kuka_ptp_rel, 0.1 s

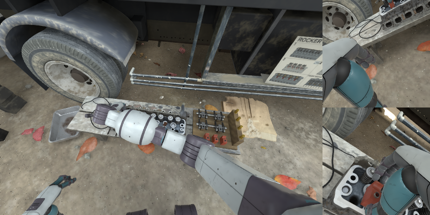R joints 71 -2 -65 81 -7 -89 77, 703 222 478, 1 0 -100, 97 -24 1, 58, tips 21 18 153, 33 95 154, 9 99 154. L joints -28 31 25 135 30 -37 10, 282 423 493, 0 0 -100, -100 0 0, 119, tips 21 13 152, 30 -130 154, 6 -130 154. Torso joints 253. Base. Head -6 55. Camera 256 -7 1189, 57 -6 -82, -10 -100 0

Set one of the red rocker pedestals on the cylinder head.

R: PTP_REL {A1 -0.01, A2 0.51, A3 0.32, A4 1.63, A5 0.12, A6 -1.09, A7 -0.46}
R: GRIP(71.8)
L: PTP_REL {A1 -0.09, A2 -0.04, A3 0.03, A4 0.04, A5 0.00, A6 0.09, A7 -0.03}
